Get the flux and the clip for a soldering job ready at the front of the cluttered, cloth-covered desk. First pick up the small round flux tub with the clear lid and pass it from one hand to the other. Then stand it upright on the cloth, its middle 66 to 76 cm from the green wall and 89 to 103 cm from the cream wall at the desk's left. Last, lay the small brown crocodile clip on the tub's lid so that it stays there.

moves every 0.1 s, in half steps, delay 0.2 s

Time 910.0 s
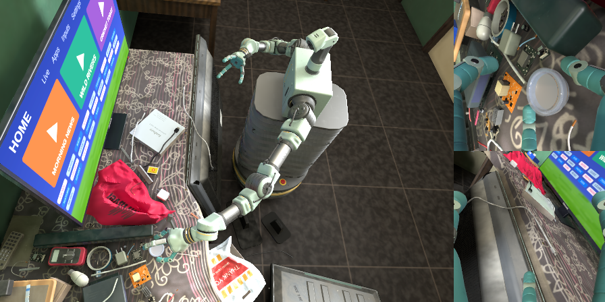C559 R527767526449507414415480549142t500418647i571541647m429541647e609792615 L457782303417552481505542590079t500548647i541476647m459476647e558755361

L504496502
hold
hold
hold
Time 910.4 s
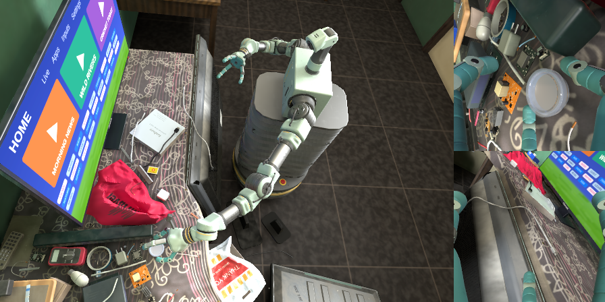C559 R527767526449507414415480549142t500418647i571541647m429541647e609792615 L456782303417552480505543590078t500547647i541476647m459476647e558756361

hold
hold
L504494500
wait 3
Lt500496500i496502500m503503500
Lt500488500i490506500m510506500
Lt500488500i490506500m510506500
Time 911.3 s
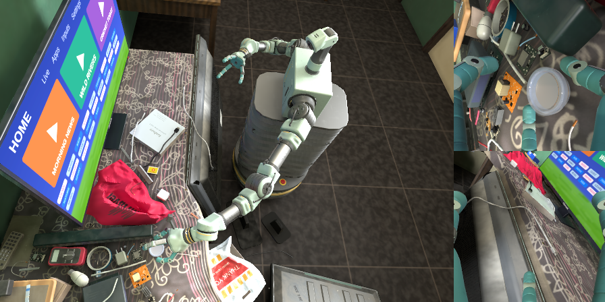C559 R527767526449507414415480549142t500418647i571541647m429541647e609792615 L457782303417552480505543590078t500547647i541476647m459476647e558756361

Lt500499499i498501499m502501499
Lt500497498i497502498m506506498
Lt500492497i492504497m511510496
Lt500489497i490506497m513510496
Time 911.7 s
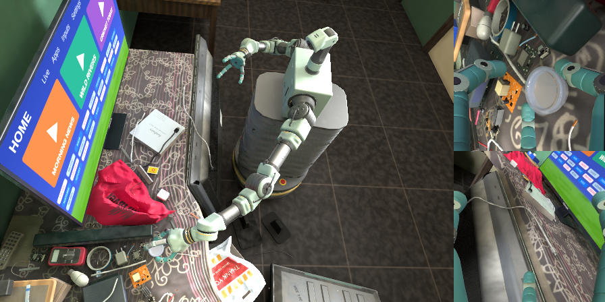C559 R527767526449507414415480549142t500418647i571541647m429541647e609792615 L457782303417552480505543590066t500542647i533481647m464477647e558756361

Lt500486497i490506497m514511496
Li493504499m513513497
Lm511514497
Li498501500m510516497
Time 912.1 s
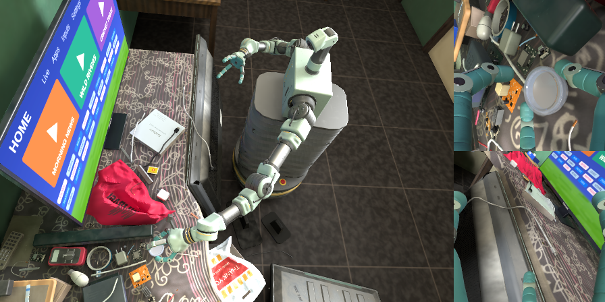C559 R527767526449507414415480549142t500418647i571541647m429541647e609792615 L457782303417552480505543590054t500540646i522487643m468476646e558756361

hold
hold
hold
L501496503
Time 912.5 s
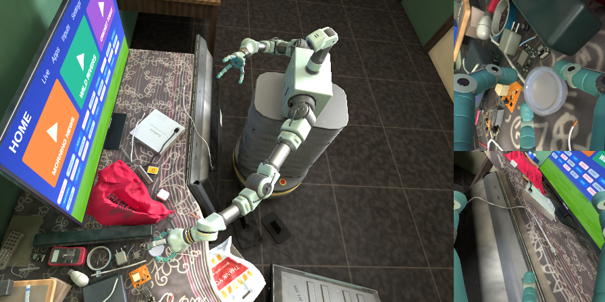C559 R527767526449507414415480549142t500418647i571541647m429541647e609792615 L457782303417552480505543590053t500540646i521488643m467477646e558756361

Lm511517496
hold
L503496504
hold
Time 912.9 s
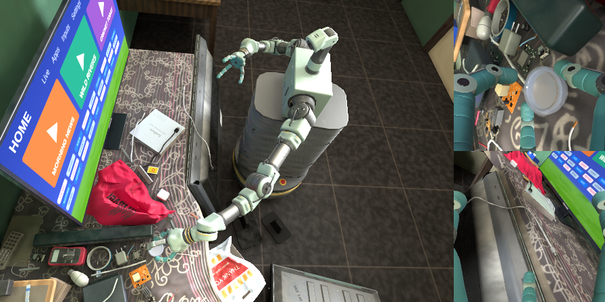C559 R527767526449507414415480549142t500418647i571541647m429541647e609792615 L456782303417552480505543590053t500540646i521488643m467477646e558755361

hold
hold
Rt500508500i493496500m507496500 L509476505500502500500
Rt500512500i490494500m510494500 L515454506500504500500
Rt500511500i490494500m510494500 L523428507500506500500m510517496
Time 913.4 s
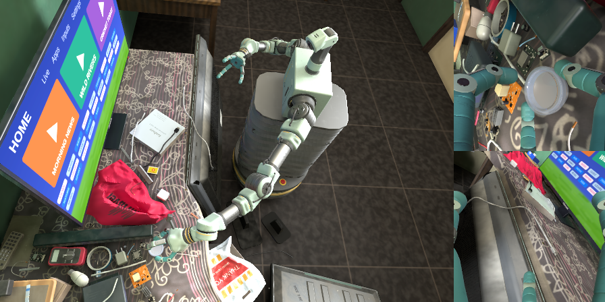C559 R527767526449507414415480549142t500418647i571541647m429541647e609792615 L456782303417552480505543590054t500540646i521488643m466478647e558756361

Rt500509499i491495499m509495499 L526412516500506500500
Rt500506500i491495500m509495500 L524408540500508500500
Rt500505500i491495500m509495500 L522414570500510500500
Rt500505500i490494500m510494500 L514442599500512500500
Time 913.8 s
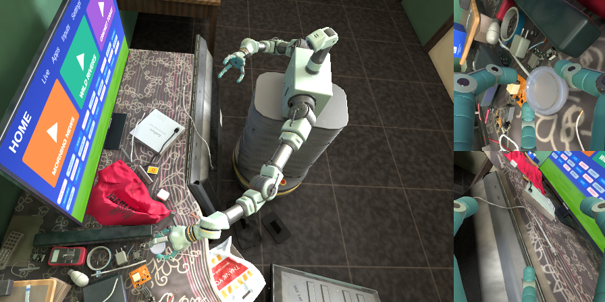C559 R527767526449507414415480549120t500431647i559534647m441534647e609792615 L459771304416552483508543590054t500540646i521488643m465478647e563753358

Rt500507500i490494500m510494500 L506470618500512500500
Rt500508500i496498500m504498500 L500492631500512500500
Rt500508500i496498500m504498500 L496498633500512500500
Rt500508500 L496500633502512501500
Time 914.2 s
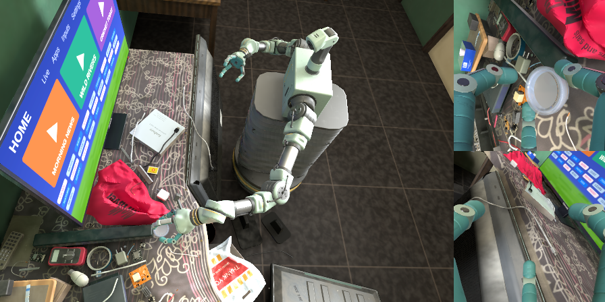C559 R527767526449507414415480549095t500440647i546527647m454527647e609792615 L462760323415552488514543589054t500540646i520488643m465479647e576750351

Rt500499500i495497500m505497500 L497500631502512501500
Rt500508500i484491498m516491498 L498500630502512501500
R499494502t500503500i499500500m501500500 L498498630500512500500
R490480502504502502500 L495498631500512500500
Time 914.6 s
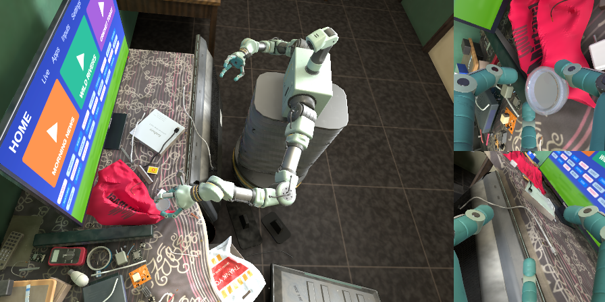C559 R527767526449507414415480549087t500447647i544525647m456525647e609792615 L461761345415552494519543588054t500540646i520488643m465479647e578750350

R478464500507502504500 L495498631500512500500
R458448498511504506500i504502500m496502500 L495498631500512500500
R441440496512506506500 L496498629500512500500
R419440496516508508500 L496498629502512501500
